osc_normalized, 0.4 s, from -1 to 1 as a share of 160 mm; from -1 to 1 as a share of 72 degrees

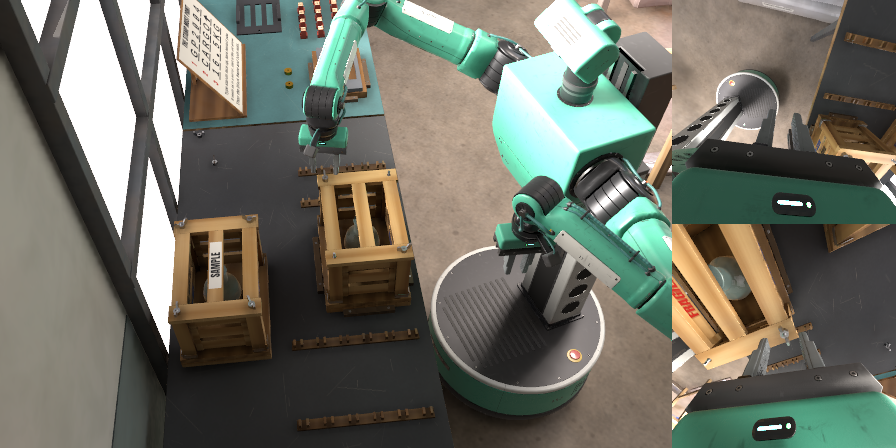R 603 -166 241, 0 0 -100, 89 -46 0, 44. L 353 299 300, 1 0 -100, 96 -26 1, 24. Base. Camera 980 956 1472, -21 -60 -77, -93 36 -2

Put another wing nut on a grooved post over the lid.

[-0.002, -0.002, 0.167, 0.000, 0.000, 0.000, 0.20, 0.000, -0.001, 0.170, 0.000, 0.000, 0.000, 0.57, 0.000, 0.000, 0.000]
